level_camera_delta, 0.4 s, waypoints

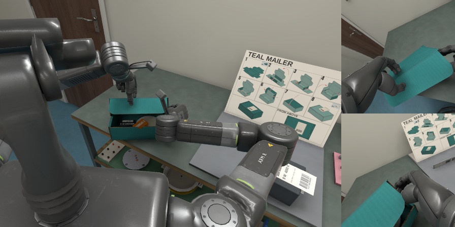R 8 524 641, -41 54 74, 88 1 48, 1, tips 16 37 124, 24 54 125, 6 52 125, -10 43 56, -22 42 51. L -137 459 625, 0 100 -9, 2 -9 -100, 36, tips 18 -23 124, 24 -74 125, 6 -74 125, -10 -40 66, -21 -39 59. Base. Camera 1441, 2 65 76, 100 -3 0

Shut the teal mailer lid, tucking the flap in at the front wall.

R500500500499500499500t498516494i498491497m500494497r500499499l501499500 L501498497489495499501t498501500i500500500m501500500r500500499l500500500 B500500500
